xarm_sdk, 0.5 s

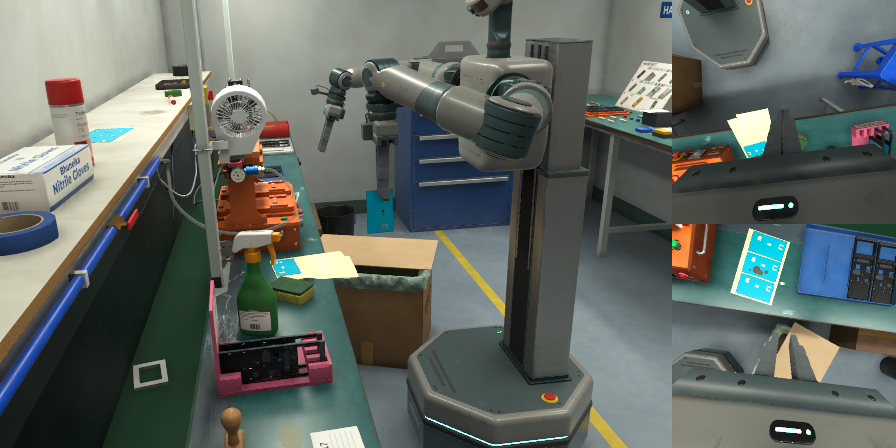R 498 -559 154, 31 0 -95, 0 -100 0, 20. L 444 336 239, 0 1 -100, 1 100 1, 0. Base. Camera 700 1647 632, -10 -94 -33, -99 12 -3
right.set_servo_cartesian([498.0, -559.3, 153.5, -179.9, -18.1, 0.0])
right.set_gripper_position(134)
left.set_servo_cartesian([444.3, 336.0, 238.5, 179.4, 0.0, 179.6])
left.set_gripper_position(2)
base.move(0.0, 0.0, 0.0)

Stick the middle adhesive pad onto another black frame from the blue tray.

right.set_servo_cartesian([497.4, -558.8, 154.1, -180.0, -18.1, 0.0])
left.set_servo_cartesian([443.6, 336.5, 238.7, 179.4, 0.0, 179.6])
left.set_gripper_position(5)
base.move(7.6, -68.5, 0.0)
